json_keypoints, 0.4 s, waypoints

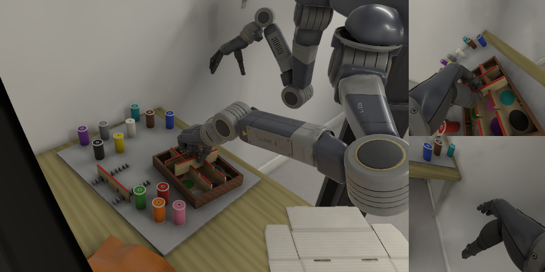R 324 -316 112, 0 0 -100, 100 0 0, 96, tips 15 -12 123, 21 106 124, 4 106 125, -13 107 122, -28 104 102. L 409 174 70, 6 -9 -99, -67 73 -10, 0, tips 15 -39 123, 24 -52 125, 7 -53 125, -10 -43 56, -22 -42 51. Base. Camera 384 872 627, 1 -82 -57, -100 -5 5
{"right": {"points": [324.2, -315.7, 231.9, 266.0, -315.6, 112.0, 382.0, -315.6, 111.8], "thumb": [14.9, -12.0, 123.1], "index": [21.1, 105.6, 124.2], "middle": [3.9, 106.3, 125.3], "ring": [-12.6, 106.7, 121.6], "little": [-28.2, 104.3, 102.2]}, "left": {"points": [402.8, 184.9, 189.0, 402.7, 181.3, 68.6, 416.1, 166.7, 70.7], "thumb": [14.9, -39.4, 123.0], "index": [24.4, -52.4, 125.5], "middle": [6.7, -53.5, 124.5], "ring": [-10.0, -43.4, 55.6], "little": [-22.1, -41.7, 50.8]}, "base": [0.0, 0.0, 0.000]}

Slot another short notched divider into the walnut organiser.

{"right": {"points": [324.5, -315.7, 231.8, 266.4, -315.6, 111.9, 382.4, -315.6, 111.7]}, "left": {"points": [405.5, 187.1, 183.7, 403.5, 182.5, 63.4, 417.1, 167.9, 65.4], "thumb": [16.9, -57.5, 115.8], "index": [21.4, -42.2, 121.3], "middle": [5.7, -45.0, 120.0], "ring": [-10.3, -42.8, 55.8], "little": [-21.5, -41.8, 51.2]}, "base": [-0.3, 0.0, 0.000]}
